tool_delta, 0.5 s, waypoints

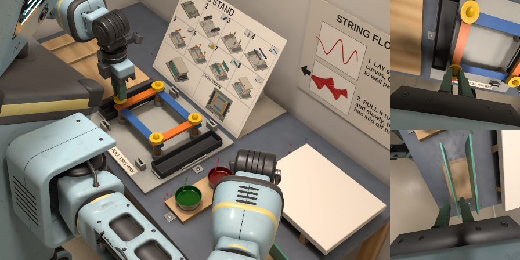R 103 888 604, 0 100 0, 85 0 52, 23. L -209 881 1061, 0 100 0, 61 0 -79, 15. Base. Camera 995, 0 69 72, 100 1 0

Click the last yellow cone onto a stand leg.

R500500501500500500500 L500500503500500500493 B500500500
